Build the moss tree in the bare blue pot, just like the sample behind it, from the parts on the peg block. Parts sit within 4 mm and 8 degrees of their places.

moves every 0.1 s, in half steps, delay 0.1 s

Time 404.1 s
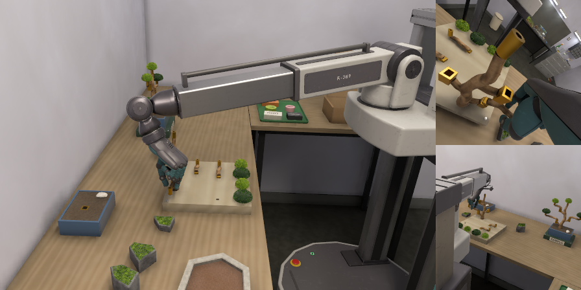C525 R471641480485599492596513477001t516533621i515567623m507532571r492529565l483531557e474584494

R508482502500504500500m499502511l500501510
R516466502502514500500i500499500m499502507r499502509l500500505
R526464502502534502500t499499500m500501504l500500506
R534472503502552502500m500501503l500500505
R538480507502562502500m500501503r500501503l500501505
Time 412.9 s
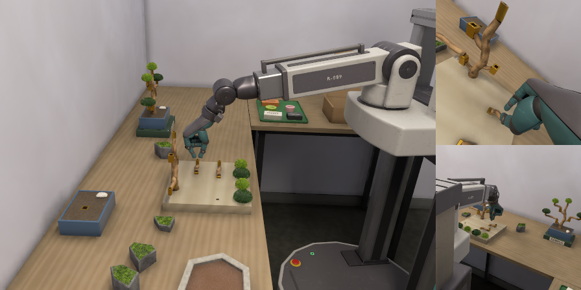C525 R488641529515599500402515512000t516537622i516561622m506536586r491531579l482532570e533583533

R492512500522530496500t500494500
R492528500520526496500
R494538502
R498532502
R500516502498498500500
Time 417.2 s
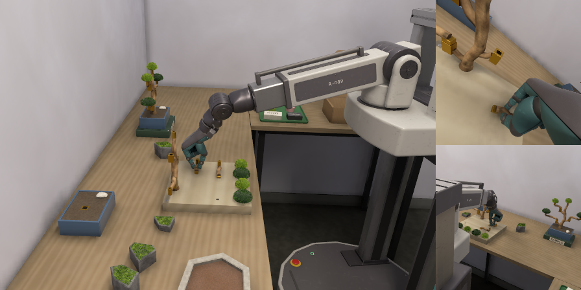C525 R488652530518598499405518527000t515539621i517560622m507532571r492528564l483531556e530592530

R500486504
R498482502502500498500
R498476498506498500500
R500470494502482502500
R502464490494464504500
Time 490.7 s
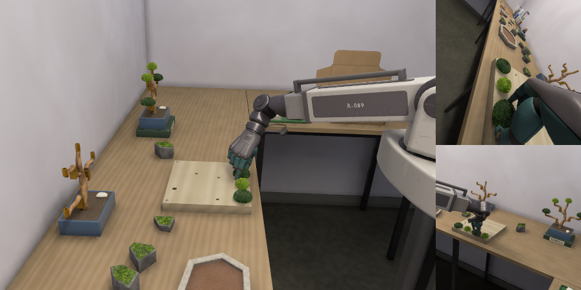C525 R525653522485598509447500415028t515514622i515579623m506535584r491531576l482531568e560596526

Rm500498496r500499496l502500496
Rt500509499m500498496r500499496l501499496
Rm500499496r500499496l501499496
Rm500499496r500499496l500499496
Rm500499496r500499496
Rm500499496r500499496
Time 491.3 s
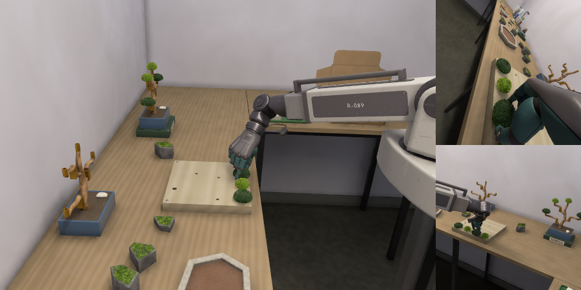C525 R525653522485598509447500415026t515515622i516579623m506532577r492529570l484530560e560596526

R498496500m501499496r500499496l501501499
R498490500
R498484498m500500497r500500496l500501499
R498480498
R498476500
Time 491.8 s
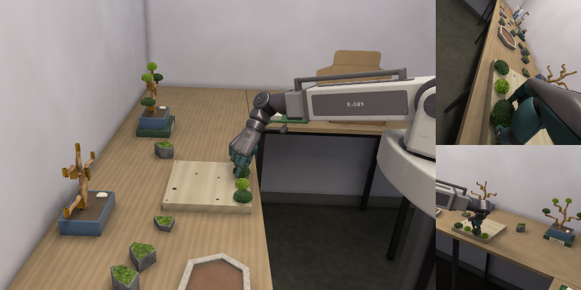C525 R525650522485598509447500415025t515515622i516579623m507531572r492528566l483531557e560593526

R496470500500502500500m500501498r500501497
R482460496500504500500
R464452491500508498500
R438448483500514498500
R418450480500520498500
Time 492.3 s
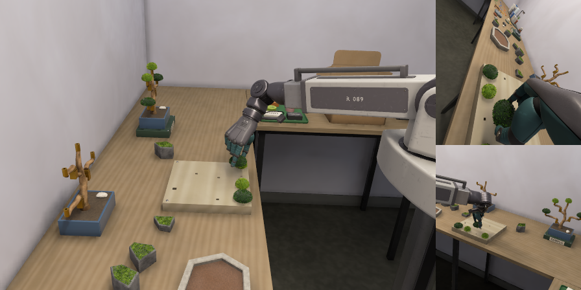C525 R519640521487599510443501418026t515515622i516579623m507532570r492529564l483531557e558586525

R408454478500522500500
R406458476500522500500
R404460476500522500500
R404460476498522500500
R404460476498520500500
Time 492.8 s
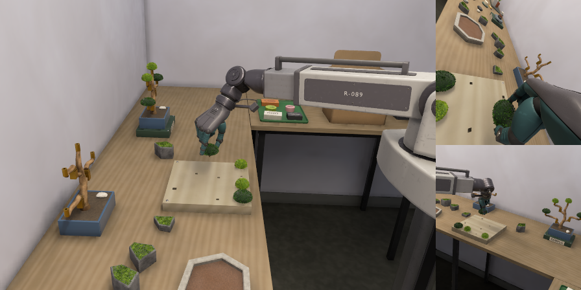C525 R495627514491599512428502431026t515515622i516579623m507532570r492529564l483531557e540576518

R404462476500520500500
R404462476500520502500
R404464476500520502500
R404464476500520502500
R404464478500520502500
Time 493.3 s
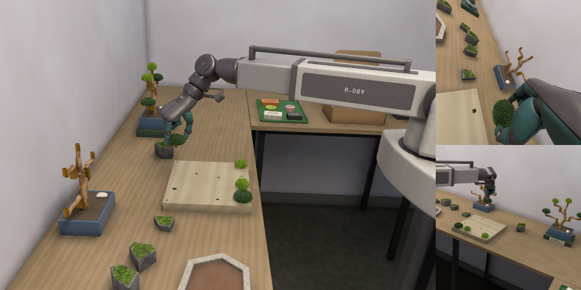C525 R467616507494599513415502447026t515515622i516579623m507532570r492529564l483531557e514565508

R404466478500520502500
R402470476500520502500
R400472476500520502500
R402474476500520502500
R400480476500522502500
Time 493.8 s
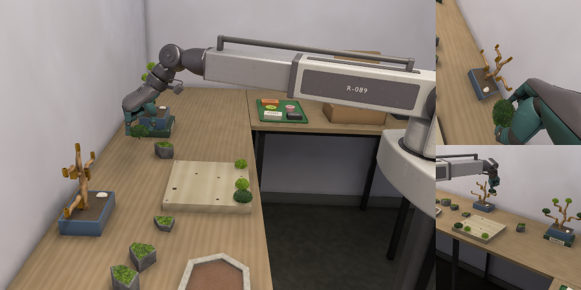C525 R441607500496599514407501464026t515515622i516579623m507532570r492529564l483531557e491558500

R400486476500524500500
R400496476502524502500
R406508478502524502500
R430522485500518502500t502508499
R456528491500510502500
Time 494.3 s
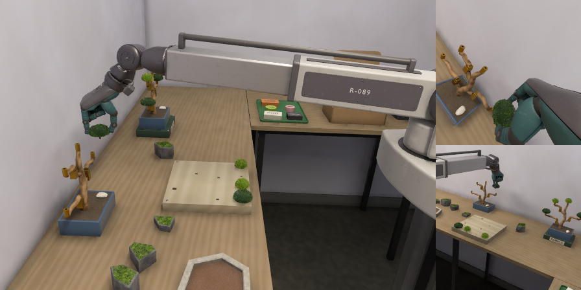C525 R416607494499599514401501484026t515515622i516579623m507532570r492529564l483531557e468558490

R480522496502506502500
hold
hold
hold
Rt499509498
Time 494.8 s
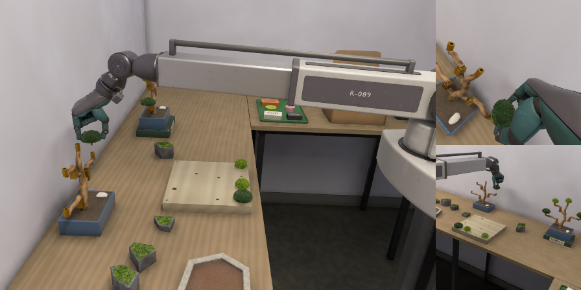C525 R414610494499599515401501487026t516515622i516579623m507532570r492529564l483531557e466561489

hold
hold
R502498502
hold
hold
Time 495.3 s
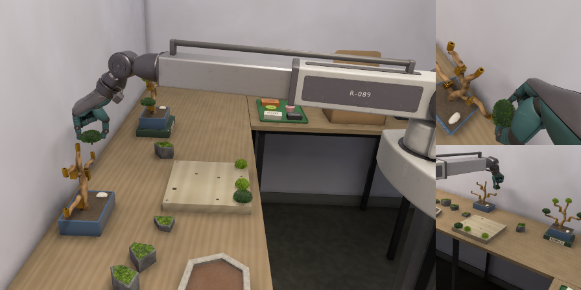C525 R414610494498599515401500487026t515515622i516579623m507532570r492529564l483531557e466561489

hold
R498502500
R498508500500498500500
R498512500
R498512500500498502500
R498510500
R500510502500498500500
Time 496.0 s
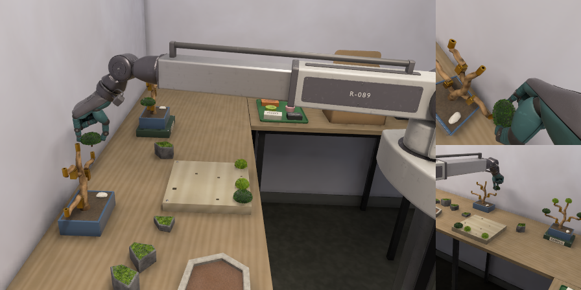C525 R414612494497599515401500485026t515515622i516579623m507532570r492529564l483531557e466563489

R500512502498498500500
R500512500
R498512500500498502500
R498510500
R500508502
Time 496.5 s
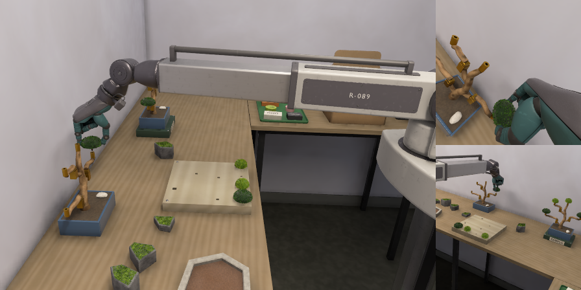C525 R413615494496599514401499484026t515515622i516579623m507532570r492529564l483531557e466566490

R500506500
R500504500
R500504500
R500504500t501508499
R498504500
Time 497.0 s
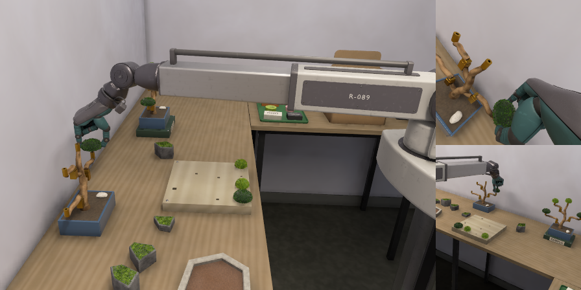C525 R413617494496599514401499484026t515515622i516579623m507532570r492529564l483531557e466567490

R498504500
R500506500
R502508500
R500508500
R500510498
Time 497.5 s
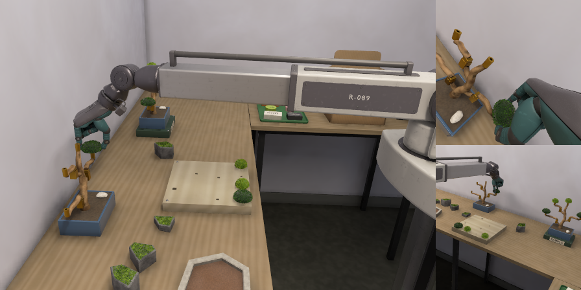C525 R413619494496599514401499484026t516515622i516579623m507532570r492529564l483531557e466568490

R500510498
hold
hold
R500500500
hold
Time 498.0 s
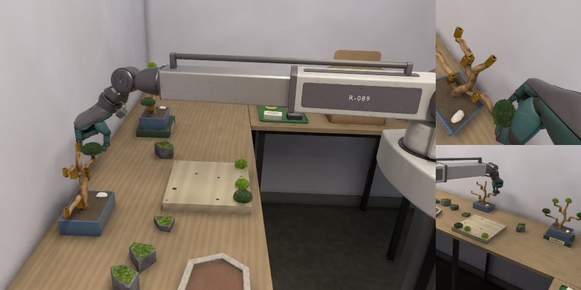C525 R414620494496599515401499484026t515515622i515579623m507532570r492529564l483531557e466570490

hold
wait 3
Rt500504500i500495500r500500499
Rt500501500i500499500r500500499l501500500
Rt500499500i500501500r499500500l499500500
Rr499500500l499500500
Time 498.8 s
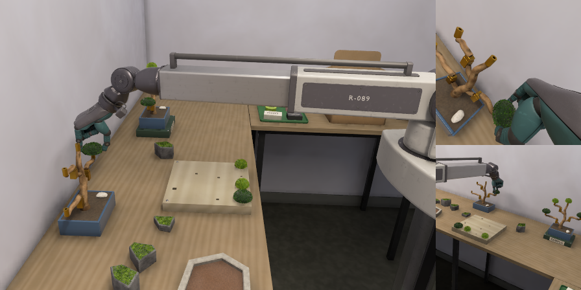C525 R414620494496599514401499484027t515514622i515579623m507532570r492529564l483531557e467570490

Rt500499500i500501500r500500499l500500501
R498500500r501500500l501500500
R498490498t500499500
R498472496
R514458496500508496500
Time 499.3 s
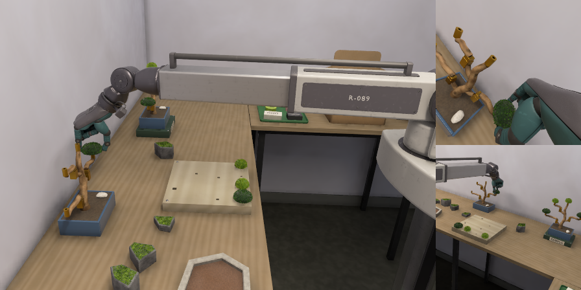C525 R413618493496599514401499484029t515513622i515581623m507532570r493529564l483531556e466567490

R544454493502520492500t500498500i500502500m500501507r499501506l500500506
R570462491504528490500m500501511r499501507l500500505
R584478490504532490500t500498500i500503500m499503512r499500505l500501510
R592494490506534488500m499503510r500500506l500501505
R598508490508534486500m500501503r500500505
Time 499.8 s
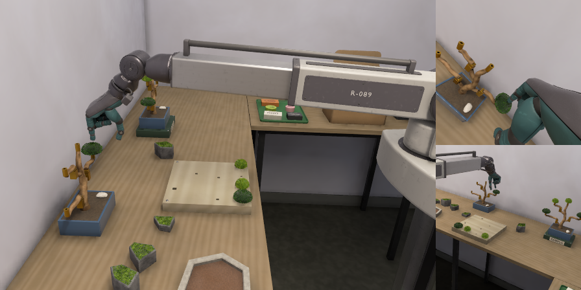C525 R429609492507598516400506506033t515511622i515584623m506534581r492529571l482531564e480559481

R600520490510534486500m500501503r500501503l500500505
R600528492510534486500m500501503r499502504l500501506
R600534492510532486500
R598538492512530488500l500501502
R598540492514530488500l500501501
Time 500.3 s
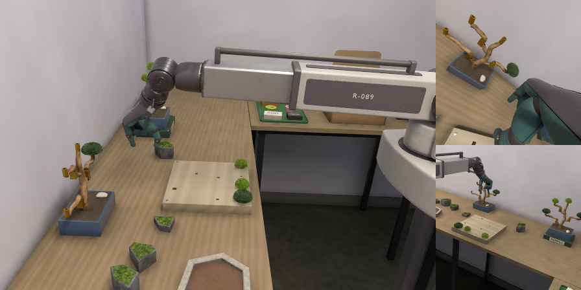C525 R457616489523595520408515536035t515510622i515584623m506536586r491531578l482532570e499564469

R598544492514530488500
R596544490516530488500
R596544492518530488500
R596542490518530488500
R594542490520530490500
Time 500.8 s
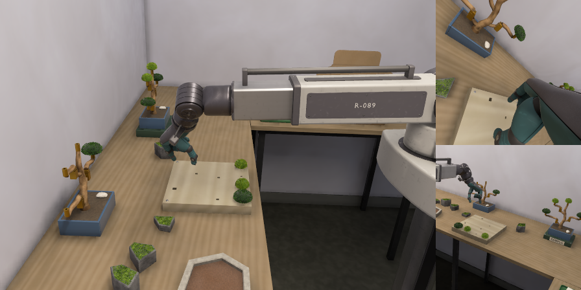C525 R481626488536590524422516560035t515510622i515584623m506536587r491532579l482533570e512573461

R590542490520530490500
R588542492522530490500
R588542492524528492500
R588546494524528492500
R576548497520524494500
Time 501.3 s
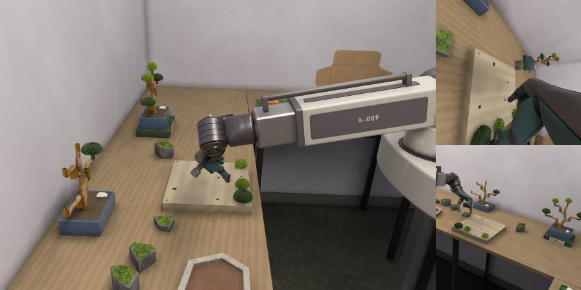C525 R507637486550582529442507581035t515510622i515584623m506536587r491532579l482533570e525587452

R554546501514516494500
R532536501508508496500
R512518502
hold
hold
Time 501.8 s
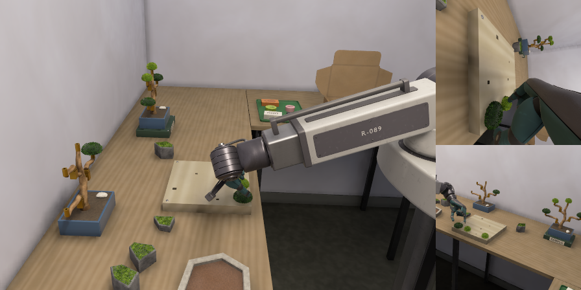C525 R520646486556577531453498588035t515510622i515584623m506536587r491532579l482533570e531598449

hold
hold
R504516502
R508530504498500500500
R508534506
R508530506498502498500
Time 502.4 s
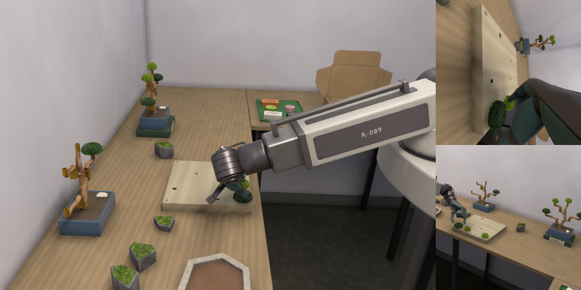C525 R521649486556577531453499588035t515510622i515584623m506536587r491532579l482533570e532601449

R504518504
R500506502498500500500
hold
Rt500502500i500499500
Rt500505500i500496500
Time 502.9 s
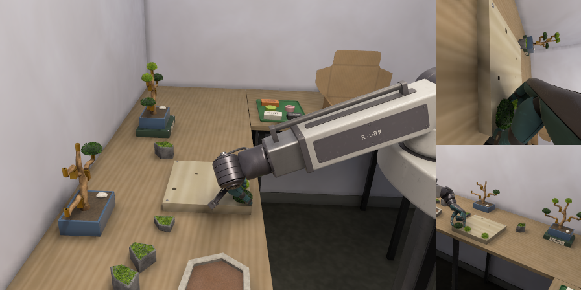C525 R522653487557577529453501588035t515510622i515584623m506536587r491532579l482533570e532604450

Ri500496500
Ri500495500
Ri500494500
Rt500500499i500496500
Rt501505499i500492500m500499497r500499496l501499498
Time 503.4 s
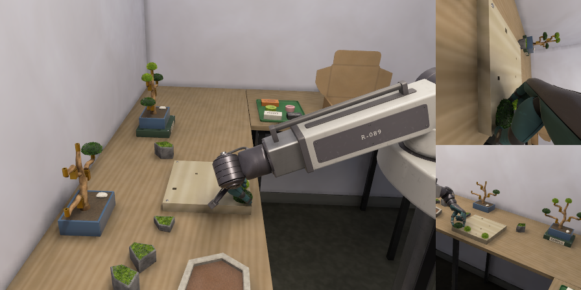C525 R522653487557577529453501588029t515513622i515579623m506536587r491532579l482533570e532604450

Rt501510499i501490500m500498496l502499496
Rm500498496r500499496
Rt501511499i501489499m500498496r500499496l502500496
Rm500498496r500499496l501499496
Rm500499496r500499496l501499496
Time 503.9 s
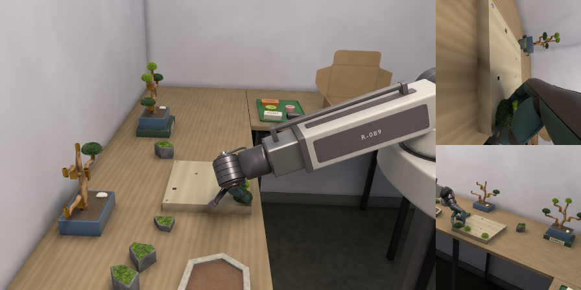C525 R522653487557577529453501588026t515514622i516578623m506533581r491530574l483531564e532603450

Rm500499496r500499496l501499496
Rm501499496r500499496l501500496
R498496500m501499496r500499496
R498490500m500499496r500499496l500500498
R500484500m500499496r500500496l500500498
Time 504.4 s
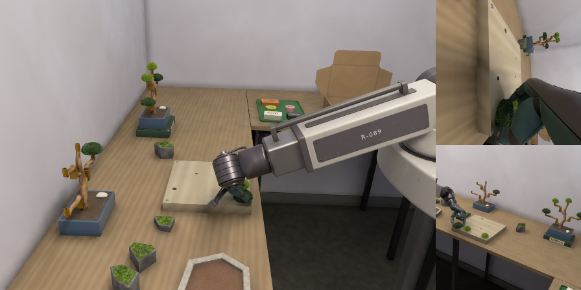C525 R522653487557577529453501588026t515514622i516578623m507532575r491529569l484531559e532603450

R500478500t500511498m500500497r500500496
R498474500
R494470498500498500500m500501498r500500496
R482460492498492502500
R464452485496486504500
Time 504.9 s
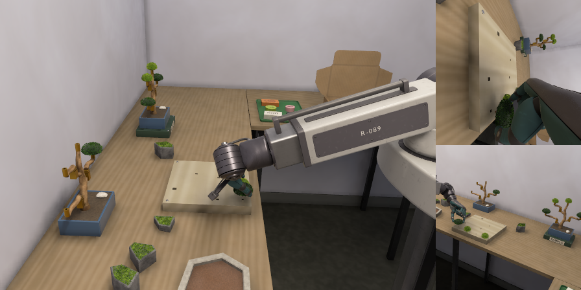C525 R522646486556577530452501588026t515514622i515578623m507532571r492528565l483531557e533598450

R439452473494478504500
R421456461492470506500
R411462458492466506500
R409466458492464506500
R407470456492464506500
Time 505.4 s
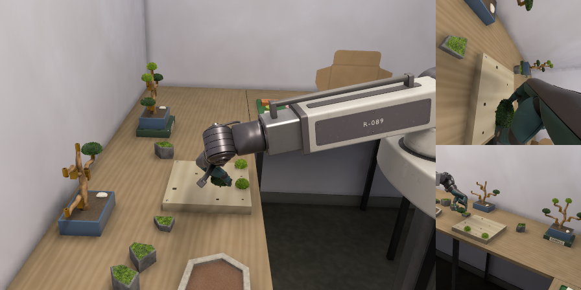C525 R503634477544582538432503573026t515514622i515578623m507532570r492528565l483531556e527586444

R407472456494466506500
R407472456496466506500
R407474456498466506500
R407476456498468504500
R405478454500468504500
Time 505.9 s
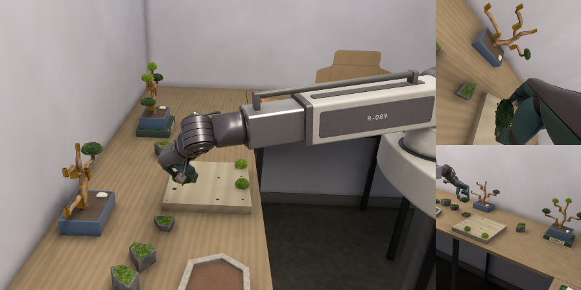C525 R475625464526585546411502546026t515514622i515578623m507532570r492528565l483531556e512578435

R405478456500466504500
R405480456502466502500
R405482456502466502500
R405484456504466502500
R403488456506466502500
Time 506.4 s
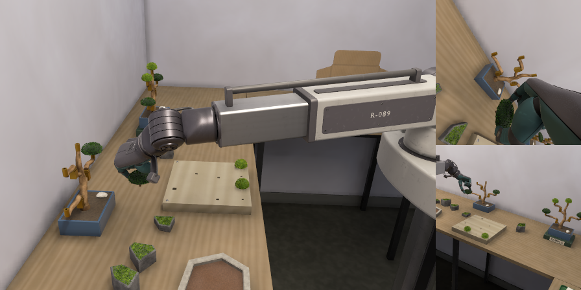C525 R449619452509584554401500516026t515514622i515578623m507532570r492528565l483531556e497574428

R403490456506464500500
R405494458506464500500
R407500460508464500500
R411510462512464498500
R417518464512466498500
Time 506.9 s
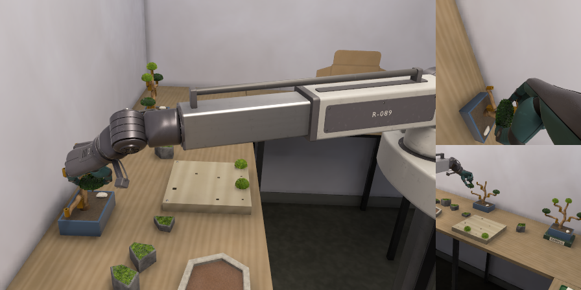C525 R426617441493579560401501487026t515514622i515578623m507532570r492528565l483531556e482573423

R437528473508474498500
R460534485504484500500
R480524494502492500500
hold
hold
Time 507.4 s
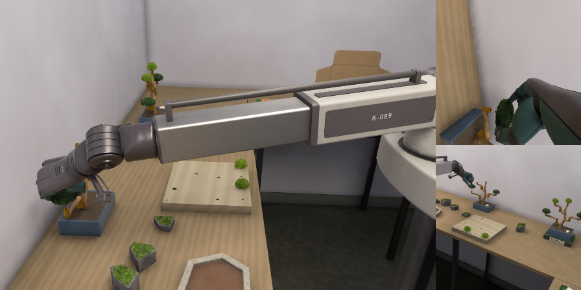C525 R413623436484575564404504471026t515514622i515578623m507532570r492528565l483531556e471579420

hold
hold
R498504500498498500500
R498508500
R498510502498498498500
R500510502498498498500
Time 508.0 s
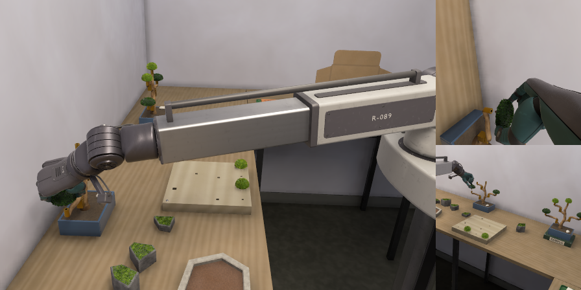C525 R413624435483576563405504470026t515514622i515578623m507532570r492528565l483531556e471580421

R500510500498498498500
R500508500
R498504502
R500504502
R500504502
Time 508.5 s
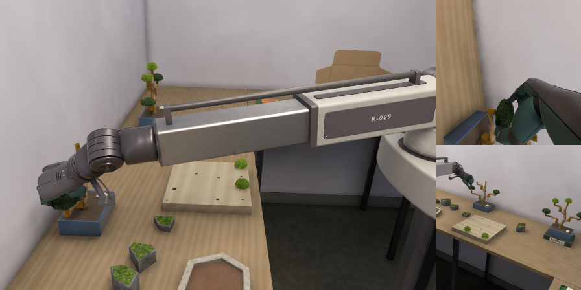C525 R413626435484577562405505469026t515514622i515578623m507532570r492528565l483531556e471582421

R500504502
R498504502
R498504502
R500506502
R500508502
